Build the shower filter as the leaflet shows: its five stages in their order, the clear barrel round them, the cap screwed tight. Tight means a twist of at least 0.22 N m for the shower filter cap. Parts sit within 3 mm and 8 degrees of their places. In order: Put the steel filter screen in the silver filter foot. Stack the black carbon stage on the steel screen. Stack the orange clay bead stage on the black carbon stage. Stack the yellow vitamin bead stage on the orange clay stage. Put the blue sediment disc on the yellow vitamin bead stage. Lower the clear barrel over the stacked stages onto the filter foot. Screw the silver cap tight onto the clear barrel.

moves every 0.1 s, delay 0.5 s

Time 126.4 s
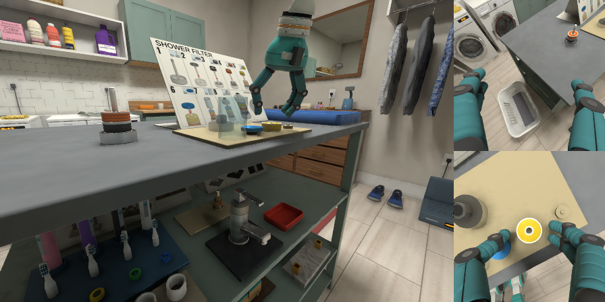C515 R528505359492594534597500523058t500462646i512537647m488537647e602447312 L398457251489561578598522497126t500575645i512426647m488426647e378468154 E467515

R500516500
R500510500
hold
hold
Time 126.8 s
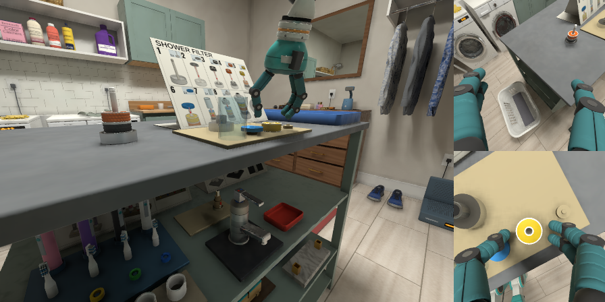C515 R528508359492594534597500523058t500462646i512537647m488537647e602447313 L398457251489561578598522497126t500575645i512426647m488426647e378468154 E467515

hold
Rt500509500i500492500m500492500
Rt500512500i500488500m500488500
Rt500512500i500488500m500488500
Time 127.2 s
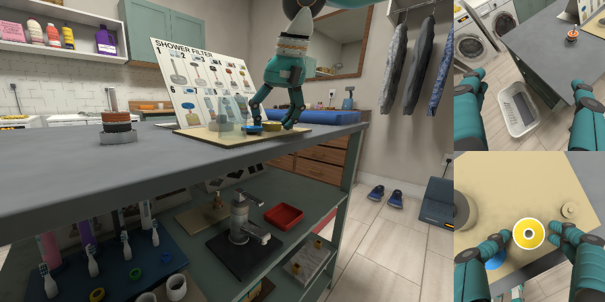C515 R528513359492594534597500523058t500462646i512537647m488537647e602448313 L398457251489561578598522497126t500575645i512426647m488426647e378468154 E467515

Rt500503499i500497499m500497499
Rt500507498i500497499m500495499
Rt500513496i500493498m500491498
R500495500i500492498
R500486500t500514496i500490497m500488497
R498474499500498500500i500489498
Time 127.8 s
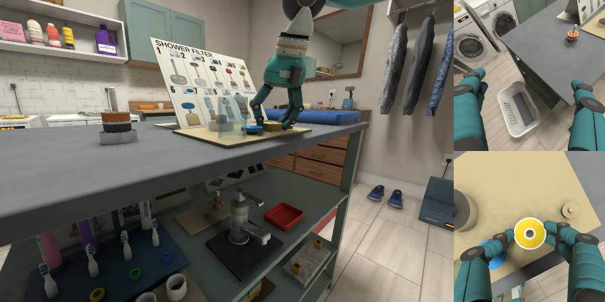C515 R528513359492594534597500523042t500470646i512529647m488529647e602448313 L398457251489561578598522497126t500575645i512426647m488426647e377468154 E467515

R494463498500495500500i500490498
R484459494500493500500
R471464489500492500500e481491512
R459474485500492500500
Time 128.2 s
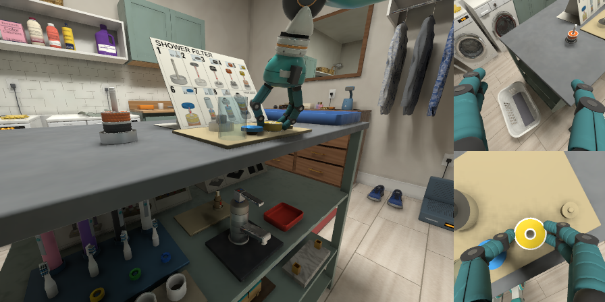C515 R528511359492594534597500524041t500471645i512529646m488530647e602447313 L398457251489561578598522497126t500575645i512426647m488426647e377468154 E467515

R451484483500493500500
R448493481500493499500
R447495481500493500500
R446495481500493501500
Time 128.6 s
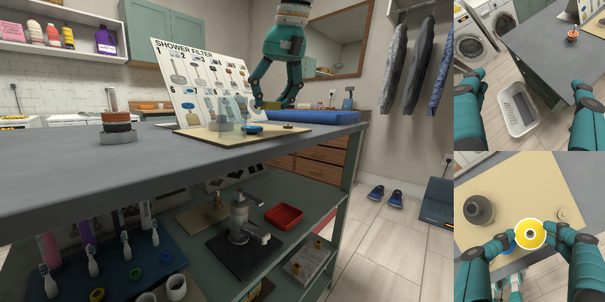C515 R523496357489594534595500531041t500471645i512528646m488529647e598445315 L398457251489561578598522497126t500575645i512426647m488426647e377468154 E467515

R446495480500493500500e451491515
R447496481500493500500e451491511
R448495481500493500500e451493508
R449496481500493501500e452496505
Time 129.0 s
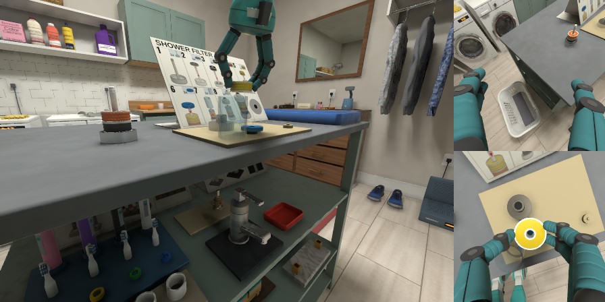C515 R502490350486594532591499541041t500471645i512528646m488529647e582441325 L398456251489561578598522497126t500575645i512426647m488426647e377468154 E467515

R450495482500493501500e452495501
R458497485500494500500
R470496489500495500500
R483498493
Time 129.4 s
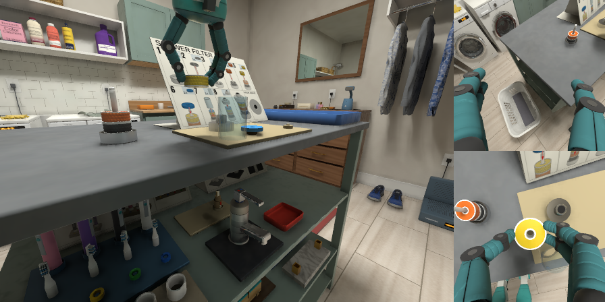C515 R479488342483594531586499550041t500471645i512528646m488529647e560439330 L398457251489561578598522497126t500575645i512426647m488426647e378468154 E467515

R493499497500499501500
hold
hold
hold
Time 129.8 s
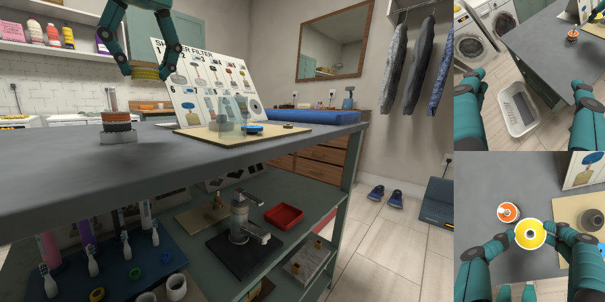C515 R459486335480594529581499558041t500471645i512528646m488529647e543437330 L398457251489561578598522497126t500575645i512426647m488426647e378468154 E467515

hold
R491500504
R481501507499500499500
R476502508
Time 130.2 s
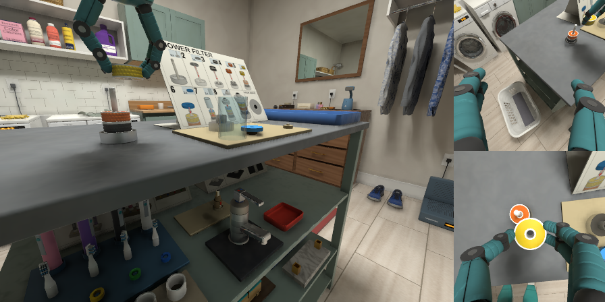C515 R456486334479594528580500559041t500471645i512528646m488529647e541437330 L398457251489561578598522497126t500575645i512426647m488426647e377468154 E467515

R478503508499500499500
R486505505
R494507502
R498508501
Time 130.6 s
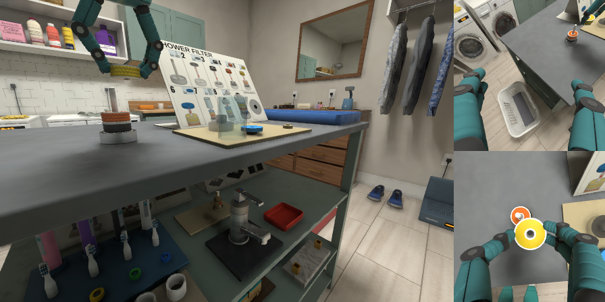C515 R452486335480594528580500559041t500471645i512528646m488529647e537438330 L398457251489561578598522497126t500575645i512426647m488426647e377468154 E467515

R499509500
R500515500
R500522500e501505502
R501524500e499506502
